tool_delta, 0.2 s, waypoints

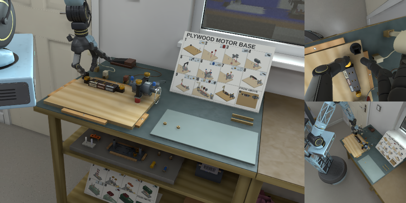R -264 552 1287, 10 99 12, 62 -15 77, 30, tips 0 -28 176, 30 125 157, 0 25 178, -30 122 159. Base. Camera 615, 4 48 88, 100 -8 0

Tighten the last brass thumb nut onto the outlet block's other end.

R484484498499505467499t500501500i500499501m500499500r500503498 B500500500
